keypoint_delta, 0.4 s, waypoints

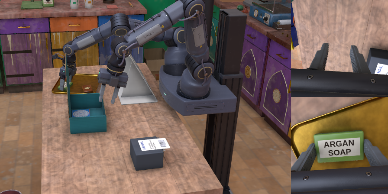R -423 905 2004, -20 98 5, 26 0 96, 85. L -139 703 1424, -25 97 -5, 95 26 19, 40. Base. Camera 923, 1 44 90, 100 -2 0

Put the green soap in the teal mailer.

R509454491504499506494499491 L500500500 B500500500
